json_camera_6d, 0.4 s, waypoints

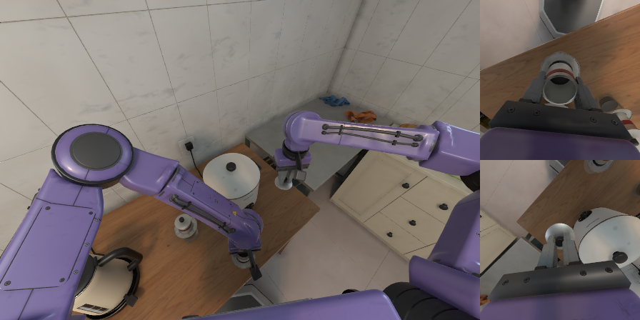R 151 62 563, 0 67 74, -99 9 -8, 16. L 13 312 577, 0 67 74, -99 9 -8, 54. Base. Camera 1521, 0 -67 -74
{"right": {"position": [0.151, 0.062, 0.563], "rotation": [0.125, 0.735, -0.667, -0.992, 0.094, -0.083], "gripper": 0.016}, "left": {"position": [0.013, 0.312, 0.577], "rotation": [0.122, 0.735, -0.667, -0.993, 0.089, -0.084], "gripper": 0.054}, "base": [0.000, 0.000, 0.000]}

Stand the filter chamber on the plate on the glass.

{"right": {"position": [0.150, 0.062, 0.563], "rotation": [0.125, 0.734, -0.667, -0.992, 0.094, -0.083], "gripper": 0.009}, "left": {"position": [0.013, 0.314, 0.580], "rotation": [0.122, 0.736, -0.666, -0.993, 0.089, -0.083], "gripper": 0.048}, "base": [0.000, 0.000, 0.001]}
